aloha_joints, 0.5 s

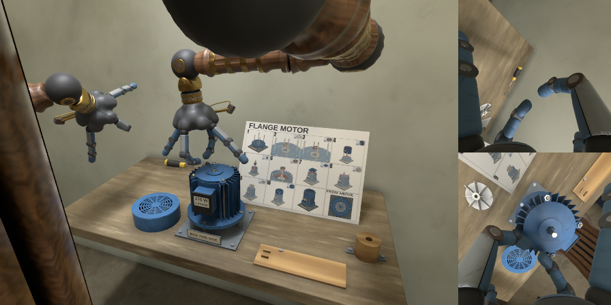R joints 16 82 -98 106 80 -91 -81, 547 57 214, -2 -11 -99, -99 14 0, 24, tips 0 -22 163, 146 0 157, 0 22 163, -146 0 158. L joints 97 60 -111 146 5 -81 -49, 582 410 289, 78 26 -57, -6 94 34, 24, tips 0 22 163, 144 0 160, 0 -22 163, -146 0 157. Torso joints 417. Base. Camera -138 -316 569, 85 35 -39, 37 -93 -2
[1.698, 1.042, -1.940, 2.541, 0.093, -1.417, -0.850, 0.12, 0.000, 0.022, 0.163, 0.144, 0.000, 0.160, 0.000, -0.022, 0.163, -0.146, 0.000, 0.157, 0.282, 1.424, -1.715, 1.856, 1.404, -1.585, -1.411, 0.12, 0.000, -0.022, 0.163, 0.146, 0.000, 0.157, 0.000, 0.022, 0.163, -0.146, 0.000, 0.158, 0.417, 0.000, 0.000, 0.000]

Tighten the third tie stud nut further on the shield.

[1.700, 1.042, -1.943, 2.542, 0.090, -1.416, -0.850, 0.13, 0.000, 0.022, 0.163, 0.146, 0.000, 0.157, -0.001, -0.022, 0.163, -0.146, 0.000, 0.157, 0.252, 1.431, -1.736, 1.730, 1.427, -1.563, -1.786, 0.12, 0.000, -0.022, 0.163, 0.145, 0.000, 0.158, 0.000, 0.022, 0.162, -0.146, 0.000, 0.158, 0.418, 0.000, 0.000, 0.000]
